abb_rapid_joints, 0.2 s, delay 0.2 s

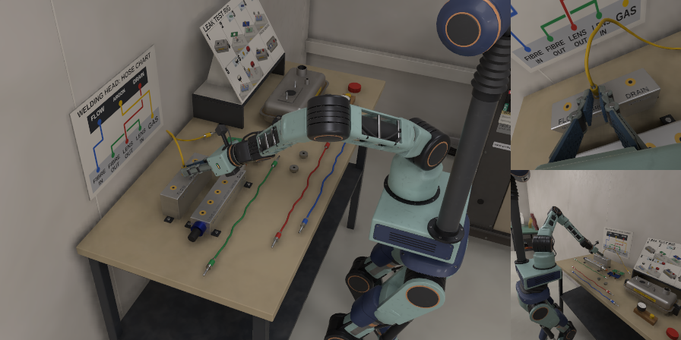R joints -58 56 -53 119 -13 -33 64, 663 97 110, 83 -2 -56, -9 -99 -9, 14. Torso joints 368. Base. Camera -36 1266 1204, 30 -72 -63, -92 -39 0
MoveAbsJ [-58.0,56.4,-53.0,119.4,-13.4,-32.5,64.1], vmax, fine, tool0;
g_MoveTo 13.5;
Set_torso [368.4];
Set_base [0.0,0.0,0.0];

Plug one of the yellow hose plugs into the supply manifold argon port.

g_MoveTo 31.7;
